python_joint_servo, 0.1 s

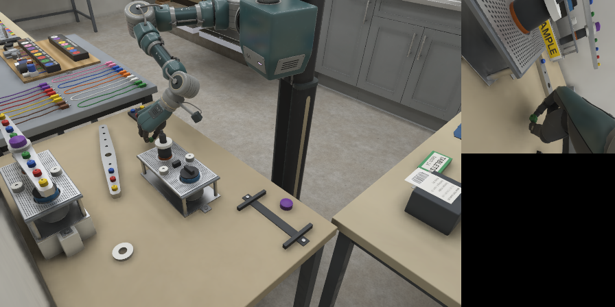R joints 91 18 -113 116 42 -92 82, 482 -4 828, 11 -45 -89, 97 26 -1, 4, tips 16 32 125, 16 58 127, 6 44 68, -10 41 60, -21 40 54. Torso joints 628. Base. Camera 666 937 1458, -36 -71 -60, -89 46 -1
arm.servo_j([1.591, 0.316, -1.974, 2.022, 0.727, -1.604, 1.426])
arm.gripper.move(0.004)
arm.move_thumb(0.016, 0.032, 0.125)
arm.move_index(0.016, 0.058, 0.127)
arm.move_middle(0.006, 0.044, 0.068)
arm.move_ring(-0.010, 0.041, 0.060)
arm.move_little(-0.021, 0.040, 0.054)
torso.move(0.628)
base.move(0.000, 0.000, 0.000)

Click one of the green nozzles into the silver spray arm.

arm.servo_j([1.585, 0.314, -1.978, 2.017, 0.720, -1.600, 1.427])
arm.gripper.move(0.000)
arm.move_thumb(0.017, 0.039, 0.123)
arm.move_index(0.017, 0.051, 0.124)
